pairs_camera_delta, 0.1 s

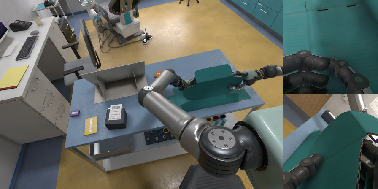R 520 -67 904, -95 29 11, -30 -94 -17, 24, tips 0 -23 144, 23 33 147, 0 18 146, -23 18 146. L 390 -14 1064, 84 35 41, -8 83 -55, 0, tips 0 -1 145, 23 -11 108, 0 -11 108, -23 -11 108. Base. Camera 893, -13 -61 -78

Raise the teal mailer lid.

R: position x=+0 y=+3 z=+2 rotation rx=-1.3 ry=+0.7 rz=+0.0 grip=-1 thumb thumb_x=+0 thumb_y=+2 thumb_z=-1 index index_x=+0 index_y=-6 index_z=-1 middle middle_x=+0 middle_y=+1 middle_z=+0 ring ring_x=+0 ring_y=+1 ring_z=+0 | L: position x=+2 y=+11 z=+7 rotation rx=-1.1 ry=-0.5 rz=+0.7 grip=+9 thumb thumb_x=+0 thumb_y=+16 thumb_z=+7 index index_x=+0 index_y=+0 index_z=+0 middle middle_x=+0 middle_y=+0 middle_z=+0 ring ring_x=+0 ring_y=+0 ring_z=+0 | base forward=+0 left=+0 turn_left=+0.0
